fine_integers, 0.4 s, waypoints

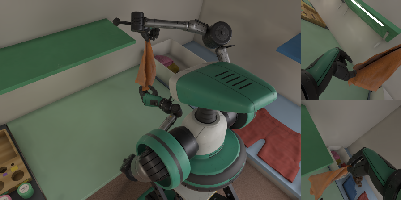R 540 -139 435, 4 -32 -95, 55 -78 28, 0, tips 13 39 124, 21 54 125, 4 55 125, -12 50 122, -28 52 109. L 466 -86 197, 89 -43 -15, -44 -90 -2, 16, tips 15 -25 124, 15 -69 125, 6 -43 74, -10 -40 66, -21 -39 59. Base. Camera -160 515 1015, 48 -50 -72, -65 -76 9
53999,-13882,43516,26992,8209,-769,4,1346,3944,12381,2094,5404,12532,410,5491,12461,-1238,4992,12176,-2767,5193,10942,46646,-8638,19742,21287,-5131,18420,1610,1514,-2522,12384,1535,-6915,12511,643,-4349,7362,-991,-3984,6568,-2121,-3936,5944,0,0,0

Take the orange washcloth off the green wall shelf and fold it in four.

54002,-13868,43525,26994,8208,-771,0,1590,4610,12173,2066,5118,12394,420,5473,12461,-1239,4985,12176,-2760,5189,10943,48906,-8719,20039,21282,-5145,18407,942,1533,-3143,12296,1565,-6209,12414,592,-4343,7266,-991,-4080,6573,-2121,-3936,5844,-15,1,0
